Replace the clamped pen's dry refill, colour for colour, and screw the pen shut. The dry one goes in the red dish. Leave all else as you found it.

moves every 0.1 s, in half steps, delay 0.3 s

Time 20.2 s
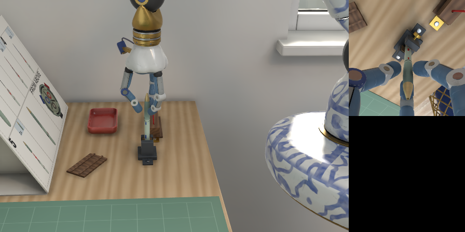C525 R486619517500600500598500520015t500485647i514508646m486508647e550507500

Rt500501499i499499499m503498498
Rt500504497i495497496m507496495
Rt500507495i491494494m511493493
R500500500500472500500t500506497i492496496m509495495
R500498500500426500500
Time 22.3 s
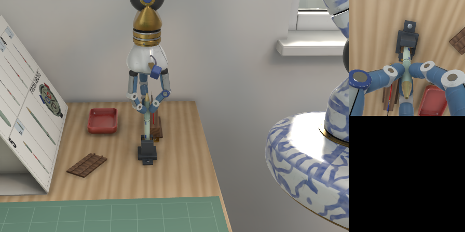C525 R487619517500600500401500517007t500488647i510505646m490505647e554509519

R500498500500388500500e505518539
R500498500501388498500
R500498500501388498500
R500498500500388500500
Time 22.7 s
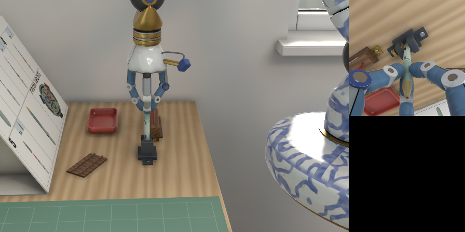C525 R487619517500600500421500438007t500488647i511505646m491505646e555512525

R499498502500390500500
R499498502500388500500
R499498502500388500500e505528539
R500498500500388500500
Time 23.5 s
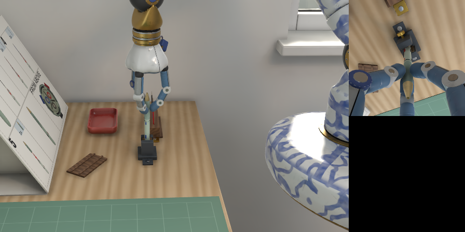C525 R486619517500600500570500429007t500489646i511506646m490506647e557522541

hold
R499498502500500500500
hold
R499498502500506500500t500503498i496497497m506497497
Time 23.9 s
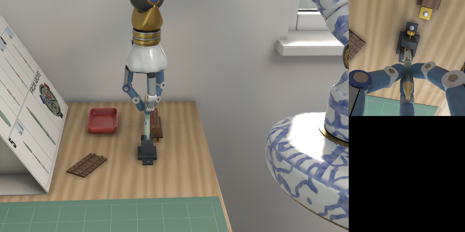C525 R486619517500600500598500480007t500490646i510507646m489506647e557526545

R499498502500512500500t500499500i501500500m500500501
R499498502500540500500m499500500e500492492
R500498500500580500500t500498500i501501500m499500499
R502500501500604500500t500498500i502501500m499500499
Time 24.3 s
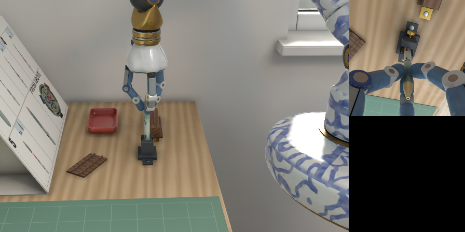C525 R486619517500600500598500479007t500490646i510507646m489506647e557526545

R501500498500610500500t500496500i503502500m498501499
R501500498500612500500t500495500i504502500m496502499e497474468
R500500500500612500500i502501500
R500500500500610500500m498501500
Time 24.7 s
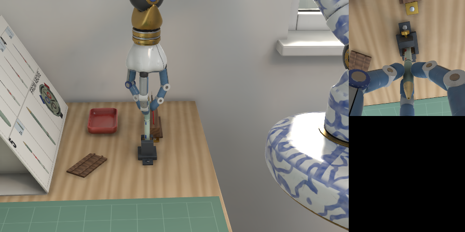C525 R486619517500600500575500434012t500487646i512508646m487508647e557522541

R500498500500610500500
R500498500500610500500
R500498500499612502500
R500500500499612502500
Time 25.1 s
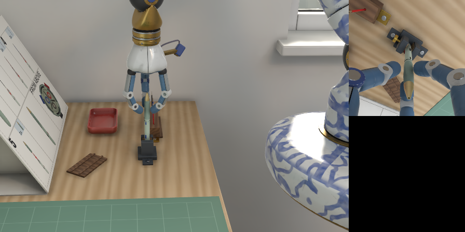C525 R486619517500600500502500400020t500483646i515509646m484509646e556516534

R502500501500610500500e496488474
R500500500500610500500
R500500500500612500500
R501498498500612500500
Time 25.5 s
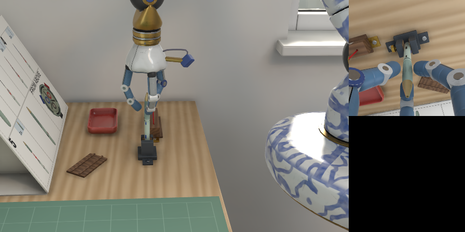C525 R486619517500600500427500432020t500482646i515509646m484509647e555512526

R501498498498610499500
R500500500499610502500
R500500500500610500500
R500500500500612500500
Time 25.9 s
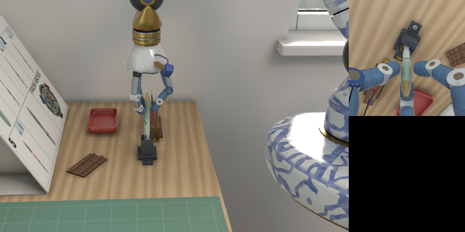C525 R486619517500600501400500508020t500482646i515509646m484509647e554510519

R500498500500610500500
R502498501500610500500
R502500501500612500500
R500500500500612500500e496498480
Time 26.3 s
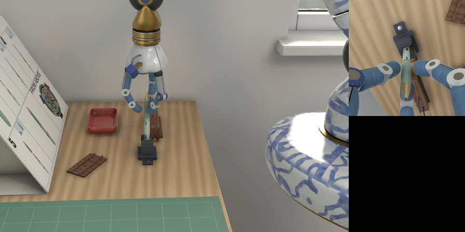C525 R486619517500600500439500579020t500482646i515509646m484509647e553508513

R500500500500610500500
R500500500500610500500
R501500498500610500500
R500500500500612500500
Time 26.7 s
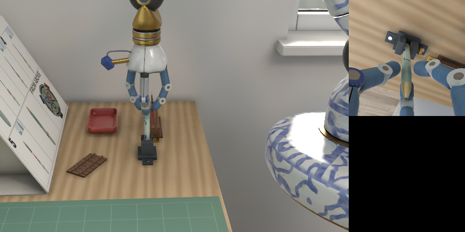C525 R487619517500600500517500598020t500482646i515509646m484509647e552507507

R500500500500610500500
R500500500500580500500
R500498500500536500500
R500498500500510500500
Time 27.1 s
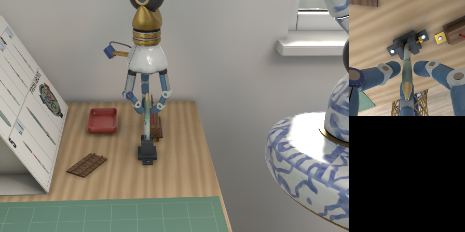C525 R487619517500600500585500553020t500482646i515509646m484509647e551507502

hold
Rt500499501m501499500
Rt500504501i496497500m505497500
hold
